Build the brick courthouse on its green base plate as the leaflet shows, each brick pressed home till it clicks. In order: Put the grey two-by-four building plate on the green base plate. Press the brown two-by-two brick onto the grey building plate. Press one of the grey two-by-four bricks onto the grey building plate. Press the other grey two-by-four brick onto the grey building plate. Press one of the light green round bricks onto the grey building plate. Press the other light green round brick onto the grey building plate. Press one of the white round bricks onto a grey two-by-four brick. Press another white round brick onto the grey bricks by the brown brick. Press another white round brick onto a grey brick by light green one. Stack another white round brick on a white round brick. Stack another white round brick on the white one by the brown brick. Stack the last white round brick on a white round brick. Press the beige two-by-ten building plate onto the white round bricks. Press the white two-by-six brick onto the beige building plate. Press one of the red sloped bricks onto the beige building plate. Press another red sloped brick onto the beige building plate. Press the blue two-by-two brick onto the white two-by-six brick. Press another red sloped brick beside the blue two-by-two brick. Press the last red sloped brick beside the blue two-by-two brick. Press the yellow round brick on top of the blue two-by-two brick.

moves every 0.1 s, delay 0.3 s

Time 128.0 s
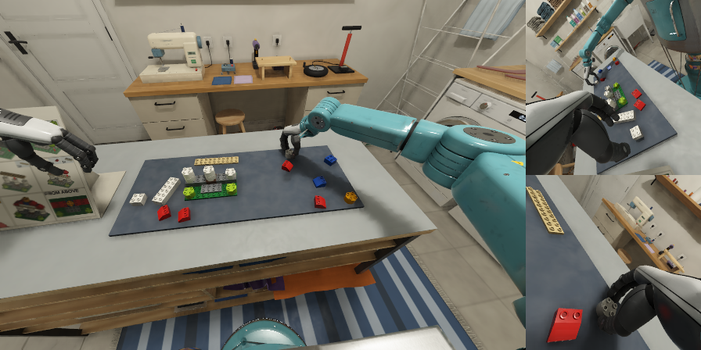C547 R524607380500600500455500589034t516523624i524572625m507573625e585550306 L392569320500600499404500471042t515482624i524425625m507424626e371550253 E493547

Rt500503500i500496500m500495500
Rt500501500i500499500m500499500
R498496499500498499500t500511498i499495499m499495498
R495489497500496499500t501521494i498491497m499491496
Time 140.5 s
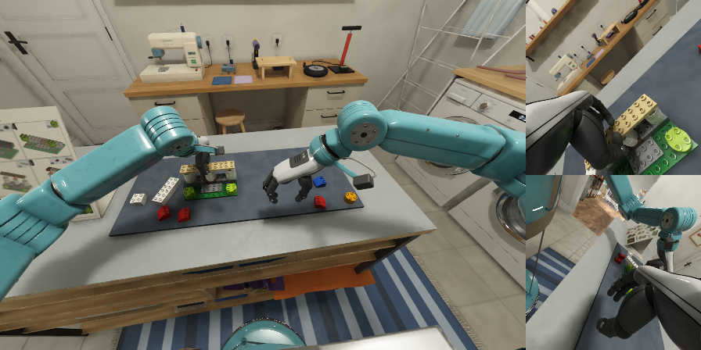C547 R513589314500600500400500506042t515518624i524575625m506575625e605546294 L456594346499600500510500401008t518469607i518438608m507455563e400565281 E493547

L501502501
L500502501
L500503500
L500505500
L500509500
L501514499
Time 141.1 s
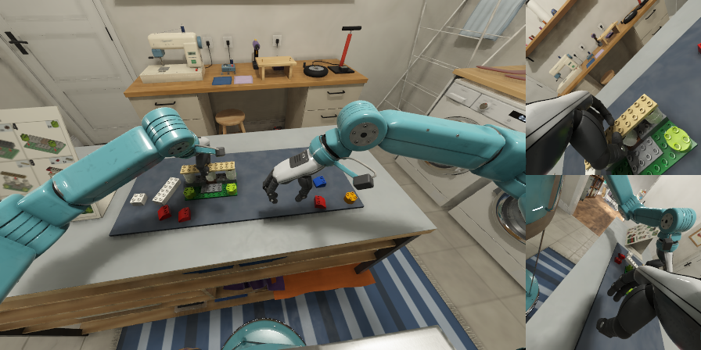C547 R513589314500600500400500506042t515518624i524575625m506575625e605546295 L456594346499600500510500400008t518469607i518438608m507455563e400566281 E493547

L500520499499500500500
L500525499
L500525499
hold
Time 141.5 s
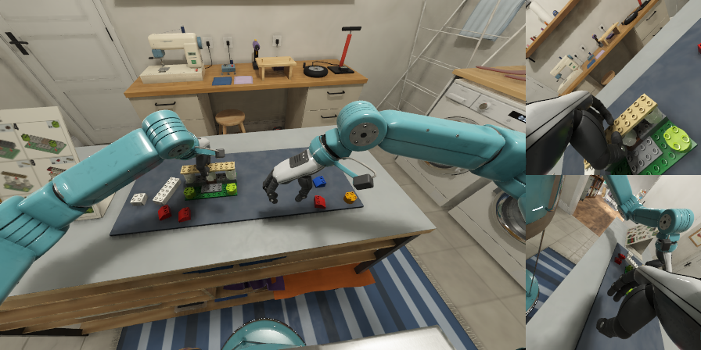C547 R513589314500600500400500506042t515518624i524575625m506575625e605546295 L456595346500600502510502401008t518469606i518437607m507455563e400566281 E493547

R500501503
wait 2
L500512500498500501500
L500503500500500500500t501494499i501508499
L500501500t500498499i500503499
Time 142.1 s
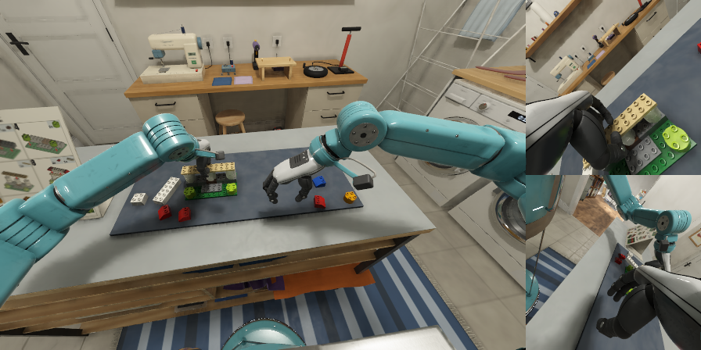C547 R513589315500600500400500506042t515518624i524575625m506575625e605546295 L456596346500600502510502401008t517469605i518437606m507455563e400567281 E493547

L500499500t500500499i500499499
L500496500t500502500i500498499
L500491500500499500500i500498499e500492503
L497486499500496500500t500502500i500499500m500500501
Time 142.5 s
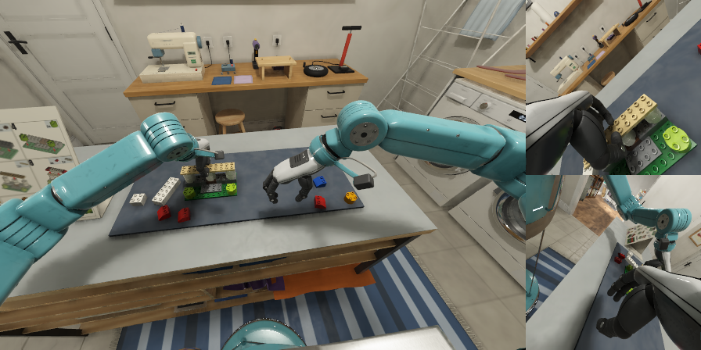C547 R513589314500600500400500506042t515518624i524575625m506575625e606546294 L456595345500600502510502401008t517469606i518437607m507455563e399567280 E493547

L492485497500491500500t500499500i500500501m500501505
L482490494499481500500t500499500m500500506
L474496492499471500500t500500501m500500506
L470502490499467501500m500500506
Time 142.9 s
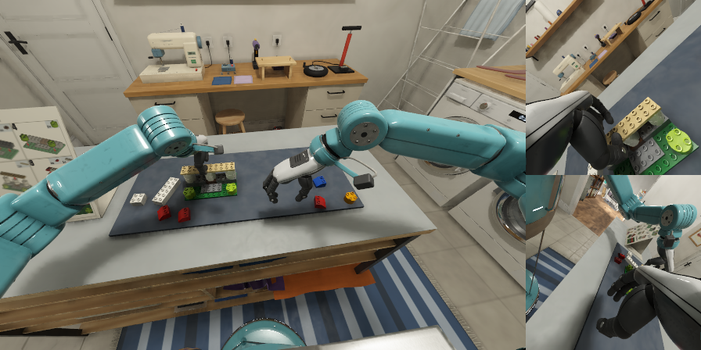C547 R513589314500600500400500506042t515518624i524575625m506575625e606546294 L455591345500600502514502401011t517471606i518435606m506455563e399565281 E493547

L469506489499466501500m500501505e498499500
L468509489499465500500e493489500
L468510490500465500500m500500502e489476501
L469511490500466500500e488467502
